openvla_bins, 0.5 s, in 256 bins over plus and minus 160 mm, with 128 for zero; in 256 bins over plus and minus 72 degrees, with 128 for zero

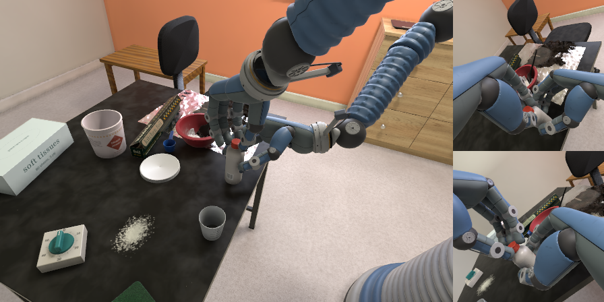R 32 19 711, -79 58 -20, -57 -56 60, 42, tips 27 41 198, 37 110 200, 7 109 199, -22 104 194. L 33 -32 664, -6 77 64, 49 58 -65, 16, tips 27 -53 197, 37 -94 199, 7 -97 199, -22 -91 194. Camera 551, 5 -76 -64

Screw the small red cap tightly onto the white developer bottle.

128 128 128 128 128 128 46 128 128 128 128 128 128 128 128 128 128 128 128 128 130 127 125 172 165 1 128 128 128 128 128 128 128 128 128 128 128 128
